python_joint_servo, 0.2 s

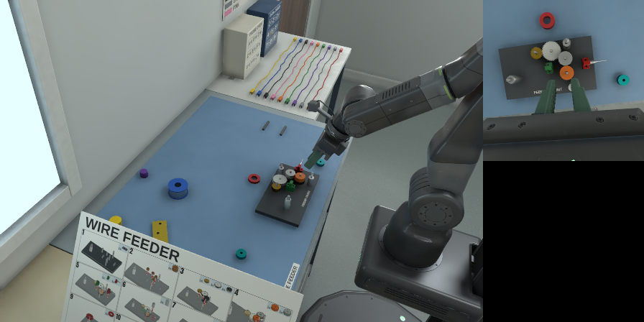R joints -3 6 126 -4 27 9, 373 -54 971, 37 -1 -93, -4 -100 -1, 22. Torso joints 440. Base. Camera 253 843 1688, 26 -72 -64, -92 -39 7
arm.servo_j([-0.057, 0.096, 2.206, -0.064, 0.465, 0.150])
arm.gripper.move(0.022)
torso.move(0.440)
base.move(0.000, 0.000, 0.000)

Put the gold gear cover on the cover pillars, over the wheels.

arm.servo_j([-0.221, 0.122, 2.086, -0.187, 0.625, 0.494])
